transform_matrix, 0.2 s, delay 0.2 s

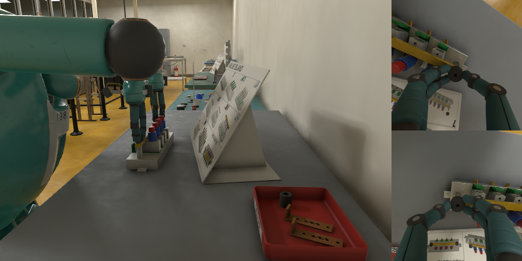R 336 -63 92, 0 0 -100, 14 99 0, 19, tips 0 -18 145, 12 19 146, -12 18 146. L 408 164 90, 1 -1 -100, -11 99 -1, 19, tips 0 18 145, 12 -18 146, -12 -19 146. Base. Camera 321 -855 317, 21 94 -27, 98 -22 -2
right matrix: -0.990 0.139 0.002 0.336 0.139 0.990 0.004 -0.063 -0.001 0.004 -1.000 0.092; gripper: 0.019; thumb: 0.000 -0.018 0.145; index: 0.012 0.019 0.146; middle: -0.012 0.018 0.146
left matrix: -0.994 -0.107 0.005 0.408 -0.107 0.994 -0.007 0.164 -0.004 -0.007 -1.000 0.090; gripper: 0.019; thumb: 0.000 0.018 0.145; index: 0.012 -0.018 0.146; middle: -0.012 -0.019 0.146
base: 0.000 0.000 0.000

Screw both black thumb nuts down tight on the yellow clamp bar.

right matrix: -0.500 0.866 0.004 0.335 0.866 0.500 0.007 -0.062 0.004 0.007 -1.000 0.092; gripper: 0.004; thumb: 0.000 -0.003 0.139; index: 0.012 0.006 0.142; middle: -0.012 0.005 0.142
left matrix: -0.700 0.714 0.007 0.409 0.714 0.700 -0.007 0.162 -0.010 0.000 -1.000 0.091; gripper: 0.005; thumb: 0.000 0.003 0.139; index: 0.012 -0.007 0.142; middle: -0.012 -0.007 0.142
